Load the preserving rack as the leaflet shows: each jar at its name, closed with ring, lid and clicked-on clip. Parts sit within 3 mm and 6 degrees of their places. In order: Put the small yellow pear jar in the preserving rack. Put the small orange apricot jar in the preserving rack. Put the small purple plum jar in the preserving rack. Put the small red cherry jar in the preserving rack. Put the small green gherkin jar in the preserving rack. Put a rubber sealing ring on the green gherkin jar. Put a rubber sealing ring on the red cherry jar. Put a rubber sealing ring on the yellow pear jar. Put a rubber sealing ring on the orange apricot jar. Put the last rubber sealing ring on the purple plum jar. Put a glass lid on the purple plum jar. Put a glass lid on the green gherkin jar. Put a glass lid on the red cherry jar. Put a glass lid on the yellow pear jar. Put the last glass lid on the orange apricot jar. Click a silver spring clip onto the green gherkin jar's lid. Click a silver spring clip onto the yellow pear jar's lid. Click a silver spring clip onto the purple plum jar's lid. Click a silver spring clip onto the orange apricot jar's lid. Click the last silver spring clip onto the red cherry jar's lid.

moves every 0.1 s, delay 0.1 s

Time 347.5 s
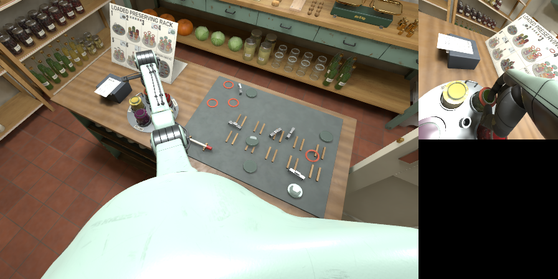C560 R429678422503599487464513592004t522540629i524573630m508553584r487549575e471626322 E483560

R500499500m500500503r500499503
Rm500500502
hold
Ri500499500
hold
R501499500t500498499i500501500
R505493499500501500500
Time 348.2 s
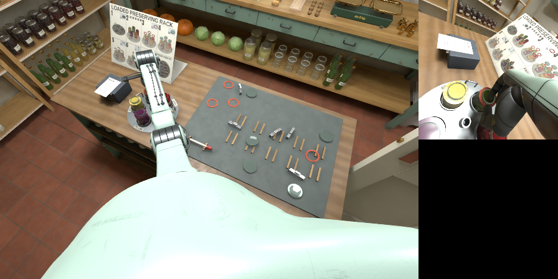C560 R429678422503599487464513592004t522539629i524573630m508552589r487548579e471626322 E483560

R512487499501502500500
R526489498501505500500
R539494497501507500500
R548499496502508500500
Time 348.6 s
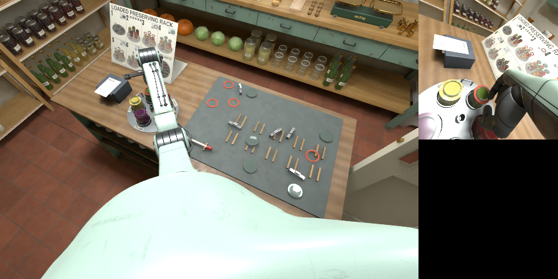C560 R435674421502599488468512594007t522538628i524575630m508552589r487548579e474629321 E483560

R552502496502508500500
R553504496501509499500
R552505496501509499500
R552506496502509499500
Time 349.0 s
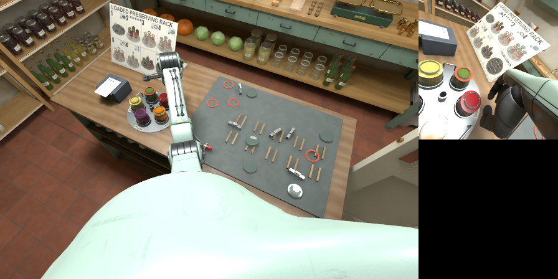C560 R457674420501600491480509598007t522537628i524575630m508552589r487548579e483637315 E483560

R552507496502509499500
R552506496502509500500
R552506496502509500500
R553507496502509499500
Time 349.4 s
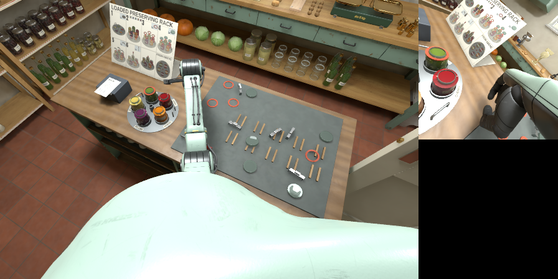C560 R480677418500600494493506600007t522537628i524575630m508552589r487548579e492643309 E483560

R552507496502509499500
R551505496502509499500
R552504496502508499500
R552504496502508499500
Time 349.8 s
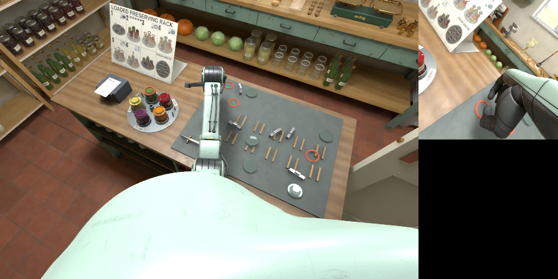C560 R503680416499600497507503600007t522537628i524575630m508552589r487548579e500646305 E483560

R551503496502509499500
R546502496502508499500
R538504497502507499500
R526509498501505499500
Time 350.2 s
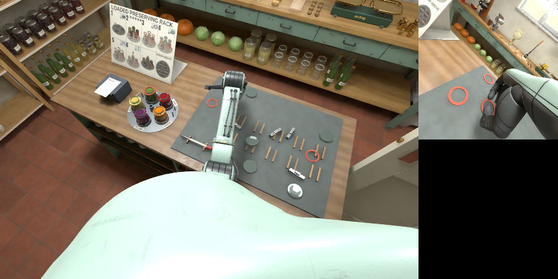C560 R525681415500600500519500598007t522537628i524575630m508552589r487548579e507647302 E483560

R514511499501503500500
R506508499
R501503500500501499500
hold
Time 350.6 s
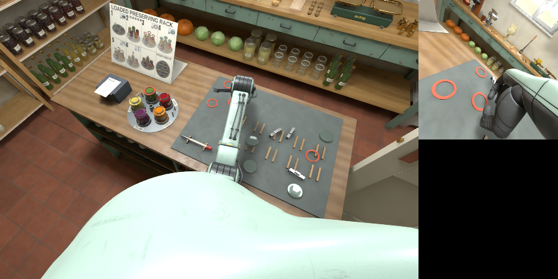C560 R533685414500600502525498597007t522537628i524575630m508552589r487548579e510647301 E483560

hold
R499507500t500502500i500499500
R498516500i500498499m500500499r500500499
R497522500i500499500m499500500r500500501
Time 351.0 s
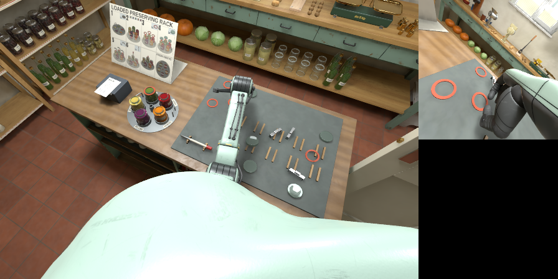C560 R533686414501600502525498597007t522538628i524575630m508552589r487548579e509647301 E483560

R496522500i500499500m500500499r500500499
R497518500t501503499i501498499m500500497r500500497
R499512500t500500501i500500501m500500501r500500501
R500505500t500499501i500501501r500500501
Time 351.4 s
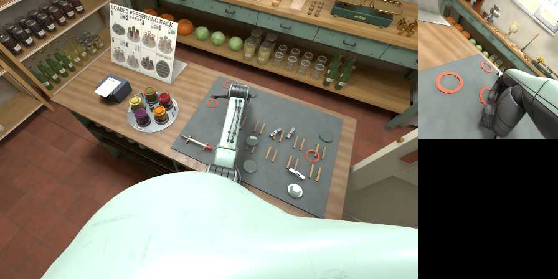C560 R531695414501600501525499597004t522540628i524573630m508552588r487549578e509648300 E483560

Rr500500502
R500501500t500499500
Rt500503500i500497500
Rt500505500i500495500
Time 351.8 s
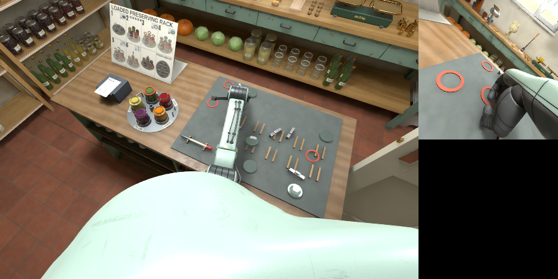C560 R531696414501600502525498597004t522539629i524573630m508552590r487548579e508648300 E483560

hold
Rt500504500i500495500
Rt500503500i500496501
Rt500503500i500496501
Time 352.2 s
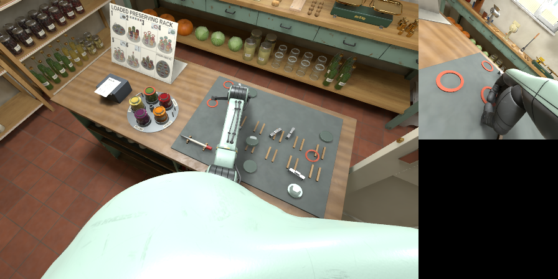C560 R531696414501600502525498597000t522545629i525568630m508552590r487548580e509648300 E483560

Rt500504500i500495500
Rt500500499i500499499
Rt501502498i501497498m500500497r500500498
Rt501503497m500500496r500500496
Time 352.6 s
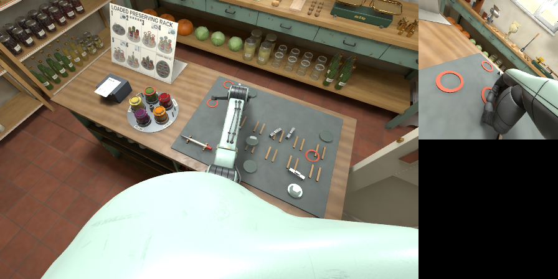C560 R531696414501600502525498597000t522545629i525566631m508552590r487548579e509648300 E483560

Ri501496498
Rm500500496r500500496
Rm500500496r500500497
Rr500500497
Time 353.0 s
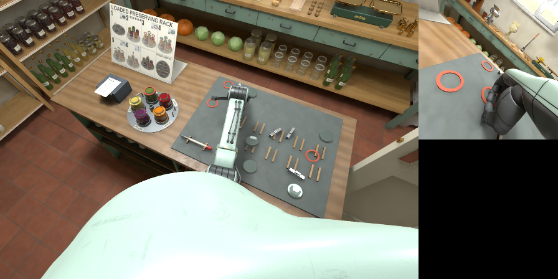C560 R531696414501600502525498597000t523545628i525566630m508552584r487549575e508648300 E483560

Rm500500496r500501497
R500498500
R499492500m500500497r500501498
R492488500500498500500m500501498r500501498
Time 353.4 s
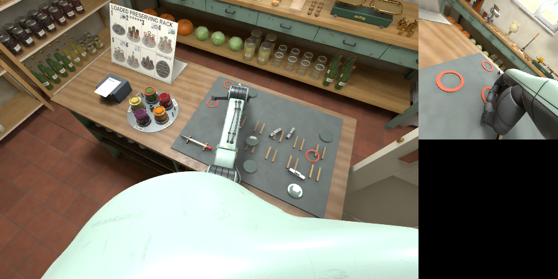C560 R531696414501600501525498597000t523545628i525566630m508552580r487549571e508648299 E483560

R481487500499496500500
R467490499498494500500
R455492499498492500500
R450492498497492501500
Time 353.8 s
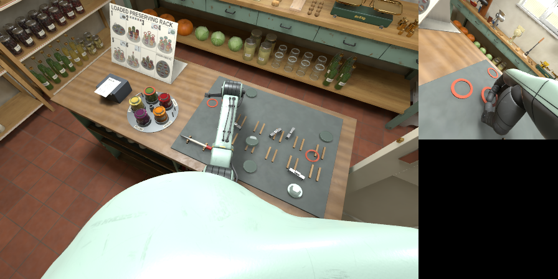C560 R521691414501600500518500598000t523545628i525566630m508553578r487550570e506648300 E483560

R450487498497492501500
R451481499497491500500
R451477499497490500500
R452476499497491501500
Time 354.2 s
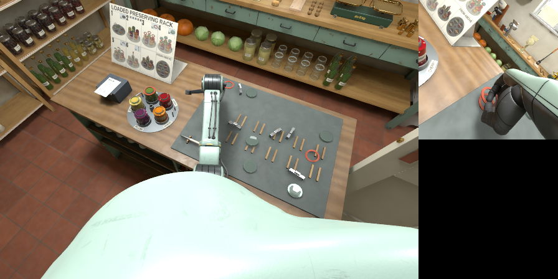C560 R499685413501600496505504600000t523545628i525566630m508553578r487550570e499648301 E483560

R452475499497491501500
R452476498497491501500
R451476499497491501500
R450481499496491501500
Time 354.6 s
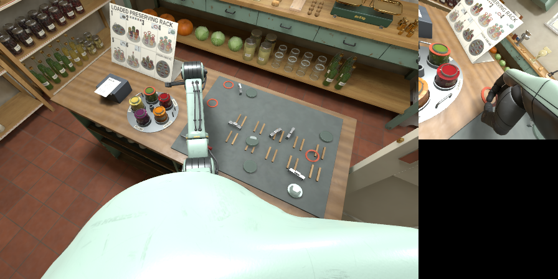C560 R477674412501600492492508599000t523545628i525566630m508553578r487550570e492645306 E483560

R449486499497491501500
R451492498497491501500
R455498498497492500500
R466504499498494500500
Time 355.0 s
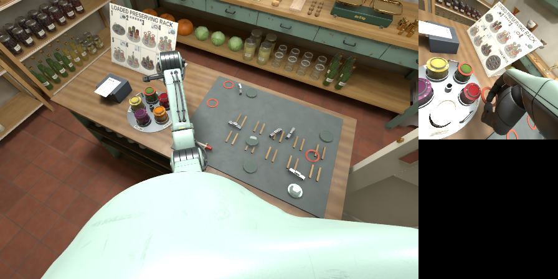C560 R456669411502599488478513597000t523545628i525566630m508553578r487550570e484640311 E483560

R479511499499496501500
R490510500
R497505500
hold
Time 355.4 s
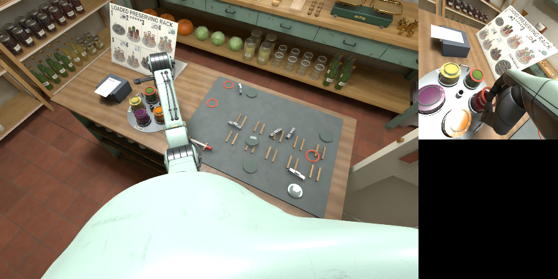C560 R447672411503599486473514595000t523545628i525566630m508553578r487550570e479638312 E483560

hold
hold
R500506500502500500500
R500512501504500501500
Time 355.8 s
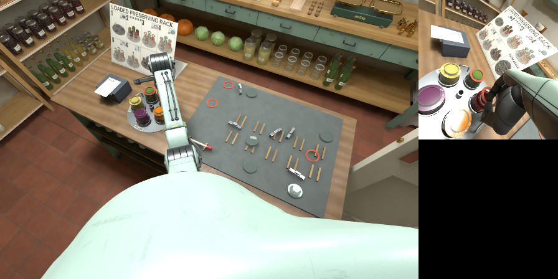C560 R448672411502599487474513596000t523545628i525566630m508553578r487550570e480638312 E483560

R500513500504500501500
R500510500
R500507500
R500505499t500503499i500497499
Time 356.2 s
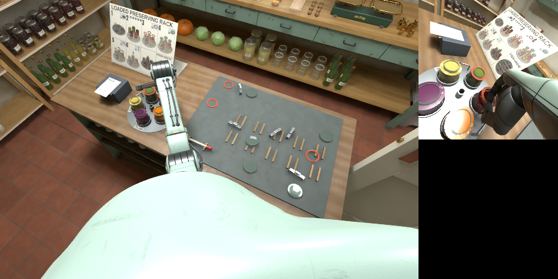C560 R447677411502600491473509596000t523545628i525566630m508553578r487550570e480641309 E483560

Rt500501500i500499500
R500501499t500499500i500501500
hold
Rt500498500i500502500
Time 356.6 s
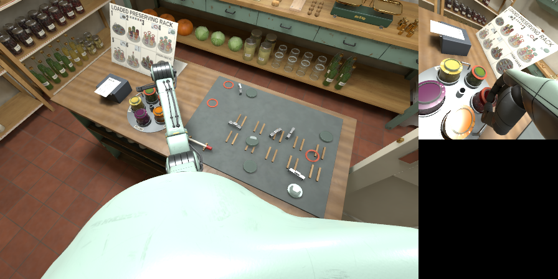C560 R447679411502600491473509596000t522545629i525566631m508553578r487550570e480642308 E483560

Rt500498500i500502500
Rt500496500i499504500
Ri499506500
Rt500498500
Ri500504500
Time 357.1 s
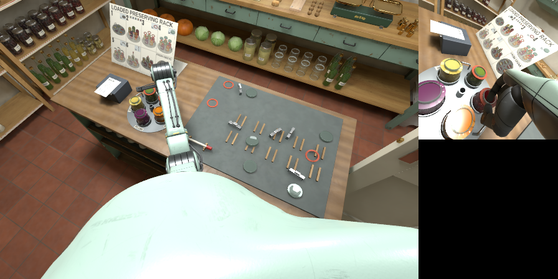C560 R447679411502600491473509596001t522541629i524570630m508553578r487550570e480642308 E483560

hold
R500499500
Ri500501501
Rm500500502r500499502
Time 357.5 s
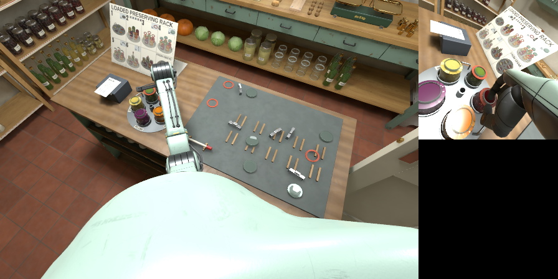C560 R447678411502600491473509596004t522540629i525573630m508553578r487550570e480642308 E483560

Ri500499500m500499506r500499506
Rm500500507r500499507
Rm500500507r500499507
R501498500t500498500i499502500m500500505
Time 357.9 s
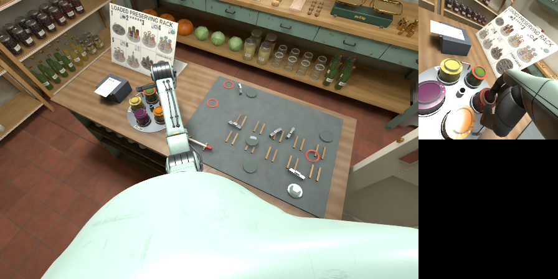C560 R447678411502600491473509596003t522540629i524573630m508553585r487549576e480642308 E483560

R506492500500501500500t500497500
R513487501501502500500m500500502r500500501
R527489501502504500500r500500501
R542495501502506500500m500500501
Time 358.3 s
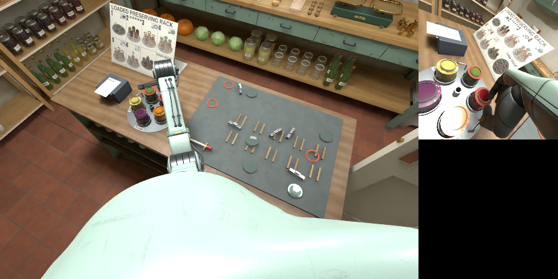C560 R452675411501600492476508597007t522538629i524575630m508553589r487548579e482642309 E483560

R550502502502507500500
R553508503502508500500
R553512502502508500500
R552512502503508500500
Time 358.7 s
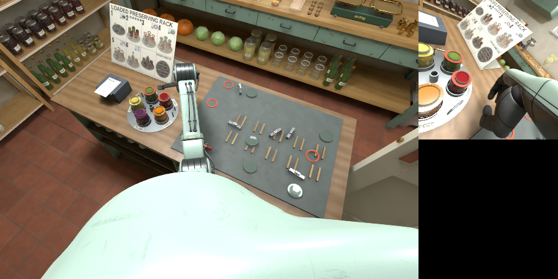C560 R473676412500600495487505599007t522537629i524575631m508553589r487548579e489645305 E483560

R552511502503508500500
R552509502503507499500
R549507501503507499500
R542505502502506500500
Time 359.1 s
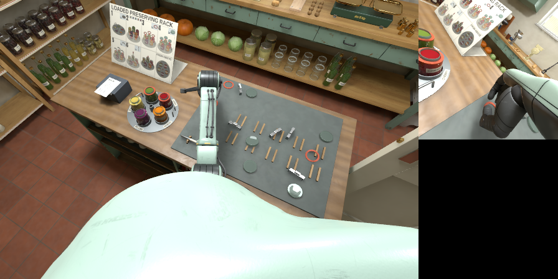C560 R496681413500600500498500600007t522537629i524575631m508553589r487548579e498648301 E483560

R528508501502505500500
R515511501
R506509500
R502503500500501499500
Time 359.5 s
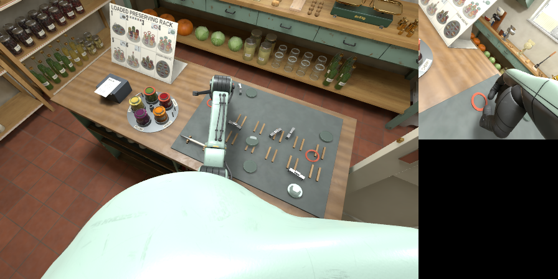C560 R507684414499600502504498600007t522537629i524575631m508553589r487548579e502649300 E483560

hold
hold
hold
hold
R498508500t500501500i500499500
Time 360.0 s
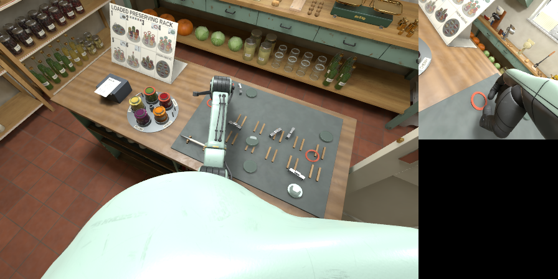C560 R508685414500600502505498600007t522537629i524575631m508553589r487548579e502649299 E483560

R496516500t500503499i500497499m500500498r500500498
R495521499t500501500i500499500m500500501r500500501
R495522500t500502499i500498499m500500499r500500499
R496518500t500499500i500500501m500500501r500500501
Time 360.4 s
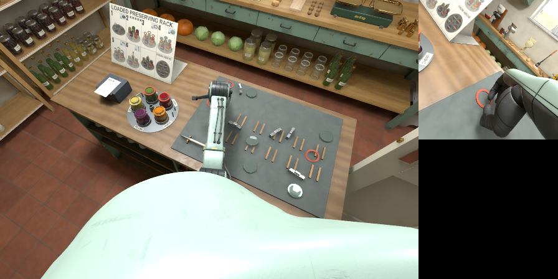C560 R506692414500600501505499600005t522539628i524574630m508552589r487548579e501650298 E483560

R498512500t500500499i500499500
R500506500t500500501i500500501
Rt500500501
R500501499i500501500
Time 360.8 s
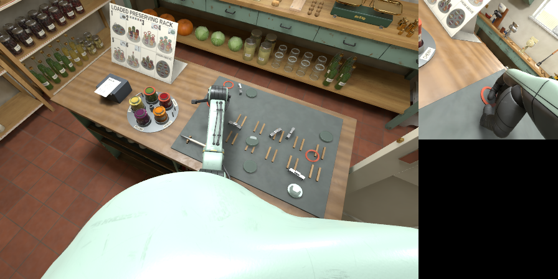C560 R505696414500600502504498600004t522539628i524573631m508552589r487548579e501650298 E483560

Rt500501500i500498500
Rt500505500i500495500
hold
Rt500504500i501495500
Rt500503500i501495500
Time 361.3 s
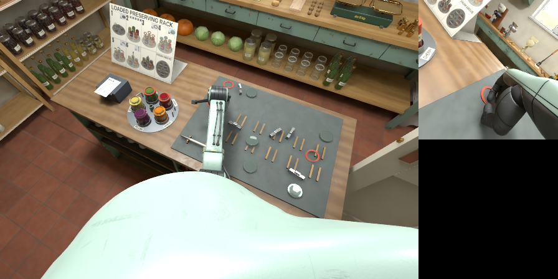C560 R505696414500600502505498600000t522543629i524569630m508552589r487548580e501650297 E483560

Rt500503500
Rt500503500i500496500
Rt500499500i499500500
Rt500502498i500498498m500500498r500500498
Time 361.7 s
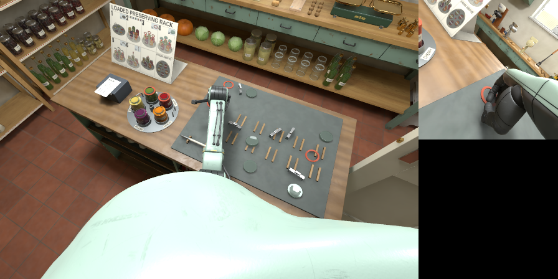C560 R505696414500600502505498600000t522545629i525565631m508552589r487548580e501650297 E483560

Rt501503498i501497498m500500496r500500496
hold
Rm500500496r500500496
Rm500500496r500500497
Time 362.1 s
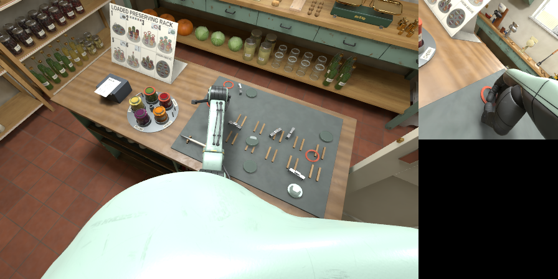C560 R505697414500600502505498600000t522545628i525565630m508552586r487548576e501650297 E483560

Rm500500496r500500497
Rm500500496r500501497
R500500500
R499495500m500501497r500501498
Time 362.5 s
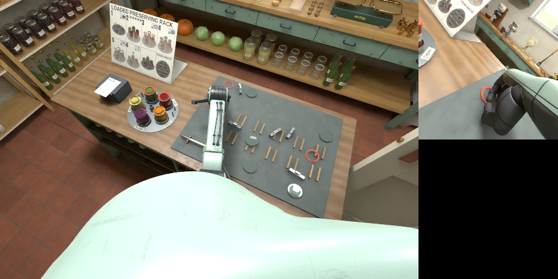C560 R505697414500600502505498600000t522545628i525565630m508553581r487549572e501650297 E483560

R497490500500499500500r500501498
R488488499500497500500
R476488498499496500500
R462490497498495499500
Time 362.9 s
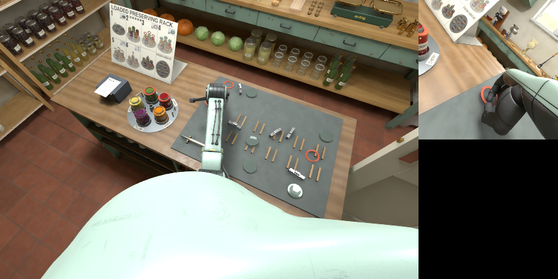C560 R501693413500600502502498600000t522545629i525565630m508554578r487550570e500650297 E483560

R453490497498493499500
R452485497497492499500
R455478497497493500500
R457472497498493500500
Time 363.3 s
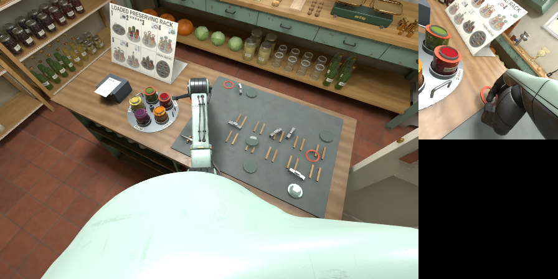C560 R482687412502600498491502600000t522545629i525565630m508554578r487550570e494649299 E483560

R457469497497492500500
R458467497497492500500
R458468497497492500500
R458470497497493500500
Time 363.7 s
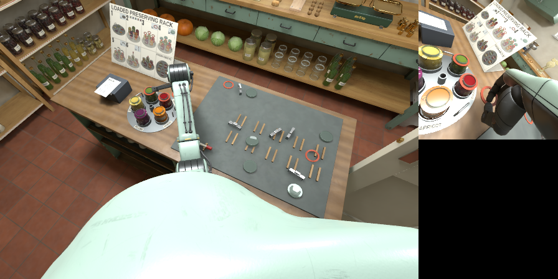C560 R463673410503600495480505598000t522545629i525565630m508554578r487550570e487645304 E483560

R457472497497493500500
R454478496498492500500
R451486496498492500500
R452494496497493500500
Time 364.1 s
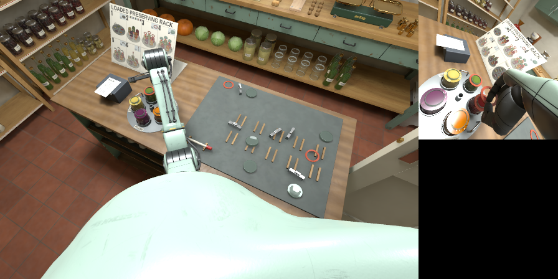C560 R444662409504600492469509595000t522545629i525565630m508554578r487550570e479640311 E483560

R455500497498494500500
R460505497498494500500
R464508497498495500500
R468513498499495500500
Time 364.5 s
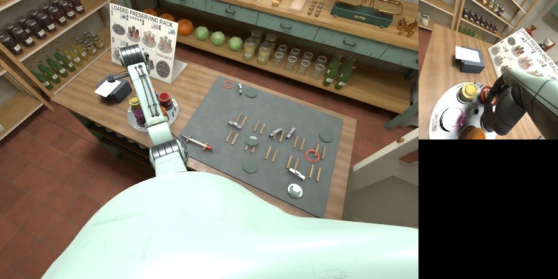C560 R425663407506599488460513591000t522545629i525565630m508554578r487550570e470634314 E483560

R472517498499495500500
R482519499500496500500
R492517499500498501500
R499511499500499501500
